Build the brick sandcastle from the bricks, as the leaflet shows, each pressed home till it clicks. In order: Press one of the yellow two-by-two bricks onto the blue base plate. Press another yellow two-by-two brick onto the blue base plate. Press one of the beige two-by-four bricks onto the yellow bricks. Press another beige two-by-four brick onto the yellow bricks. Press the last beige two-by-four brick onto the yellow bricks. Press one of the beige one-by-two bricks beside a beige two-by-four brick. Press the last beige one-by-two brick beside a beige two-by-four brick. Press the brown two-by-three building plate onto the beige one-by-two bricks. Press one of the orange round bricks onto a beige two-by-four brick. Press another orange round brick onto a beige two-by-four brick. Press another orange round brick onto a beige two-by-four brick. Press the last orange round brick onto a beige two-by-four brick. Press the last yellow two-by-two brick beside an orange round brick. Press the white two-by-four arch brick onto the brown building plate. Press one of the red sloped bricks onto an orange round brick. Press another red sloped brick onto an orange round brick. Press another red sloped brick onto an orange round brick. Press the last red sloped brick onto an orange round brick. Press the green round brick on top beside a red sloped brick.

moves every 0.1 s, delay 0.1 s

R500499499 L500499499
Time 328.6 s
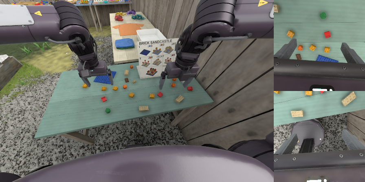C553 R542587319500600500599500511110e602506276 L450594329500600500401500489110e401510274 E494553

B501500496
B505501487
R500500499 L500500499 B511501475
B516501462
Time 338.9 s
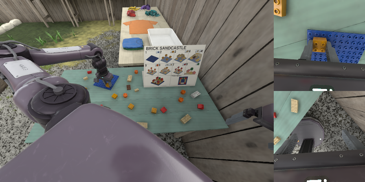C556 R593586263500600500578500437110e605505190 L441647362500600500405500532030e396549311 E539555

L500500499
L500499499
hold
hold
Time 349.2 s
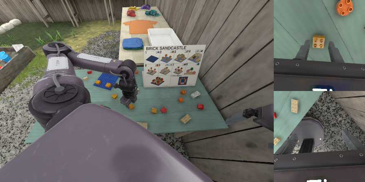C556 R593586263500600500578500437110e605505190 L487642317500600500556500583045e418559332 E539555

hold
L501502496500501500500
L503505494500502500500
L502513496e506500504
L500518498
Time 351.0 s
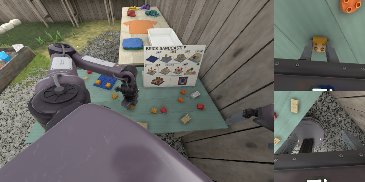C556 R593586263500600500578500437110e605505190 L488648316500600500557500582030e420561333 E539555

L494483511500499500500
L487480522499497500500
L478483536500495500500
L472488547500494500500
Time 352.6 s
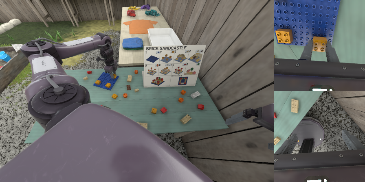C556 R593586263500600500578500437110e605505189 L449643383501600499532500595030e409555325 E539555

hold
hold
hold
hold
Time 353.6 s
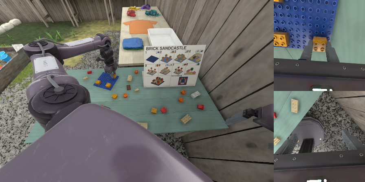C556 R593586263500600500578500437110e605505189 L449644384500600500531500595030e409555326 E539555

L500504498
L500504499
L500505499
L500507499
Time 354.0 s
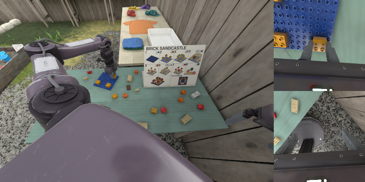C556 R593586263500600500578500437110e605505190 L449646384500600500531500595030e409555326 E539555

L500510499
L500511499
L499508499
L499505499
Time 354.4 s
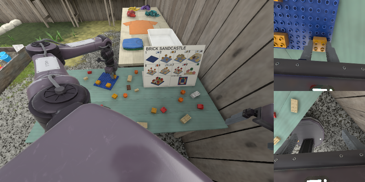C556 R593586264500600500578500437110e605505191 L449646385500600500531500595030e410556327 E539555

L499504499
hold
hold
L500504499500500500500
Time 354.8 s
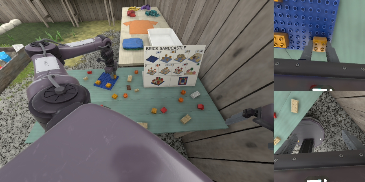C556 R593586263500600500578500437110e605505190 L449646385500600500531500595030e410556327 E539555

hold
hold
L500500499
L499497499
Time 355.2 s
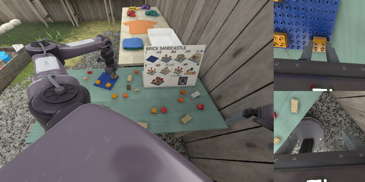C556 R593586263500600500578500437110e605505190 L449646385500600500531500595030e410556327 E539555

L500496499
L500498498
L500501498
L500503499
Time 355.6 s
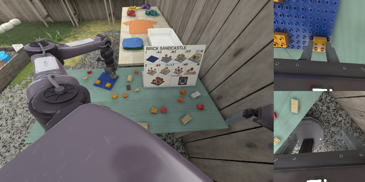C556 R593586263500600500578500437110e605505189 L449645384500600500531500595030e409555326 E539555

L500505499
L500506499
L500508499
L500509499
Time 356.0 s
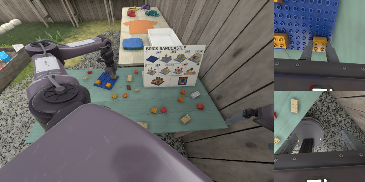C556 R593586263500600500578500437110e605505190 L449647385500600500531500595030e410556327 E539555

L500504499
L500501499
L500500499
hold
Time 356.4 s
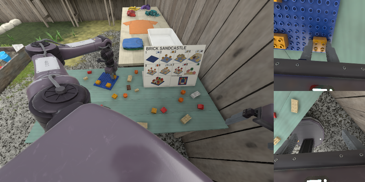C556 R593586263500600500578500437110e605505190 L449647385500600500531500595030e410556326 E539555

hold
L500500498500500500515
hold
hold
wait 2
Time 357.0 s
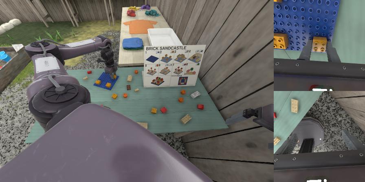C556 R593586263500600500578500437110e605505190 L449647384500600500531500595042e410556326 E539555

hold
L499496499
L499486499
L502477497
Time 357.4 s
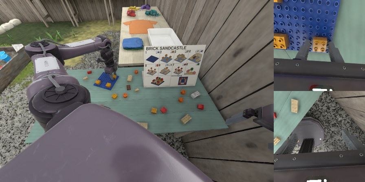C556 R593586263500600500578500437110e605505189 L448646384500600500531500595045e410556326 E539555

L510480489
L520488480
L531494469500499500500
L540497460
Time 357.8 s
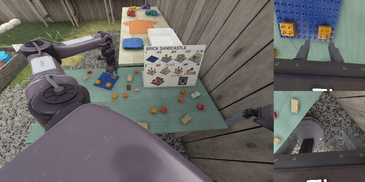C556 R593586263500600500578500437110e605505189 L455639378500600500531500595045e408554325 E539555

L544497456500499500500e507500507
L545497456500498500500e512501511
L545498456e516503513
L544499456e522506516
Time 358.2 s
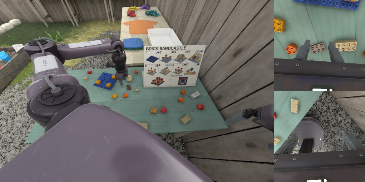C556 R593586263500600500578500437110e605505190 L474638360500600500529500596045e410554327 E539555

L544500456499499500500e526505518
L544500456e532503520
L545500456500499500500e540498522
L545501456500498499500e546492521
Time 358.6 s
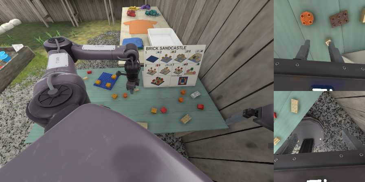C556 R593586263500600500578500437110e605505190 L494638341500600500528500596045e421556334 E539555

L544501456e553484520
Re500500501 L544502455e561477516
L544503456500499500500e566475511
L542503459500498500500e565484504
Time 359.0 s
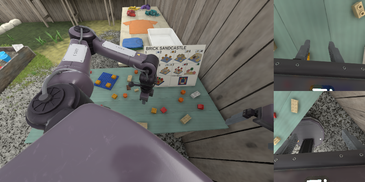C556 R593586263500600500578500437110e604505190 L514639322500600500526500596045e444549343 E539555

L534504466e553495499
L524505475
L512504486
hold
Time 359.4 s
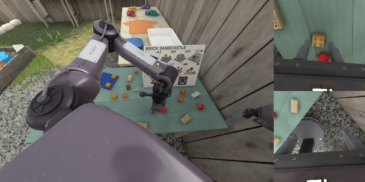C556 R593586263500600500578500437110e604505190 L527641309500600500525500597045e467545343 E539555

hold
hold
hold
hold
L498500500
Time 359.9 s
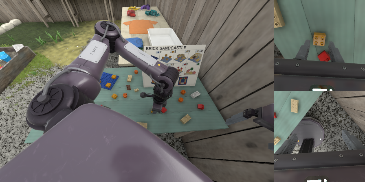C556 R593586263500600500578500437110e604505190 L528641308500600500525500597045e469546343 E539555

hold
hold
hold
L498507499
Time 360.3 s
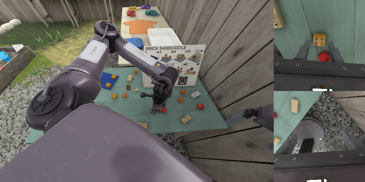C556 R593586263500600500578500437110e604505190 L527641309500600500525500597045e468546343 E539555

L498514499
L499515499
L499512499
L499507500
